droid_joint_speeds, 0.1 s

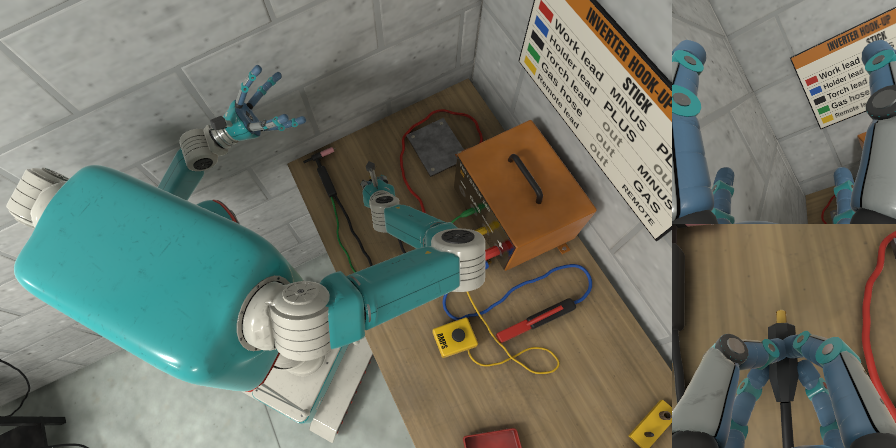R joints 52 44 -97 93 -3 -24 -144, 470 -146 60, 53 46 -71, 10 -86 -49, 13, tips 0 -6 120, 7 0 122, 0 21 122, -22 0 122. L joints 11 5 -34 130 9 -28 113, 411 -9 480, 68 -66 30, -73 -61 31, 126, tips 0 73 123, 73 0 123, 0 -73 123, -73 0 123. Torso joints 662. Base. Camera -10 -503 1291, 25 30 -92, 45 -88 -17

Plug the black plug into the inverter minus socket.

[-0.17, 0.19, 0.33, 0.63, 0.05, -1.20, 0.37, 1.00, 0.000, 0.000, 0.000, -0.012, 0.000, -0.007, 0.000, -0.016, -0.005, 0.011, 0.000, -0.005, 0.00, 0.01, 0.01, 0.00, 0.01, 0.01, 0.00, 0.00, 0.000, 0.000, 0.000, 0.000, 0.000, 0.000, 0.000, 0.000, 0.000, 0.000, 0.000, 0.000, 0.000, 0.000, 0.000, 0.00]
